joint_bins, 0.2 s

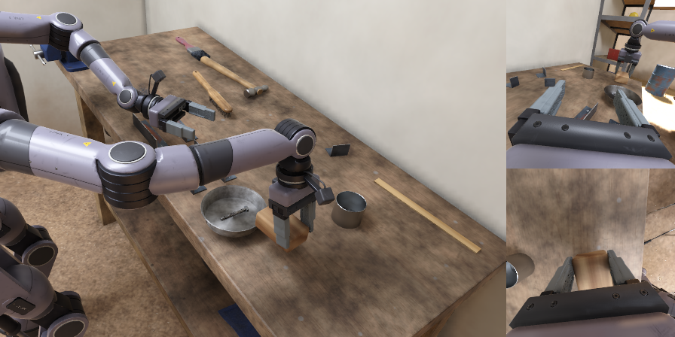R joints 92 58 -93 52 -101 88 78, 516 -586 85, 2 -22 -97, -99 -12 0, 61. L joints 80 1 -108 77 -52 -26 -41, 519 -204 123, 49 -87 -1, -87 -49 -1, 90. Torso joints 380. Camera 55 -984 715, 50 60 -62, 81 -58 9

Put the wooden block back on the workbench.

122 127 129 97 128 121 115 139 128 128 128 128 128 128 128 245 128
